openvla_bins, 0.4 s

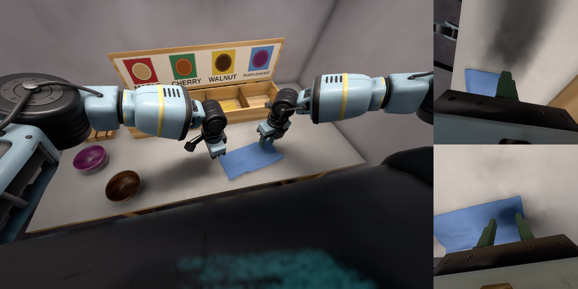R 214 -10 624, 1 57 82, 93 -31 21, 41. L -13 43 568, 0 57 82, -38 -76 53, 0. Base. Head -12 55. Camera 550, 0 -57 -82

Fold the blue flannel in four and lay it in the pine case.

110 143 109 128 128 127 171 91 130 110 129 114 107 35 128 128 128 128 128
